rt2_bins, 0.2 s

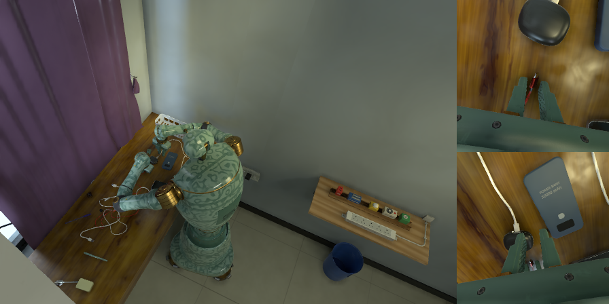R 492 -31 334, -2 8 -100, -97 -24 0, 22. L 490 101 272, 21 -20 -96, -94 -29 -15, 19. Base. Camera -570 743 2120, 35 -50 -80, -71 -69 12

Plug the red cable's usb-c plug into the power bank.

0 128 128 128 128 128 128 205 128 128 128 128 128 128 211 128 128 128
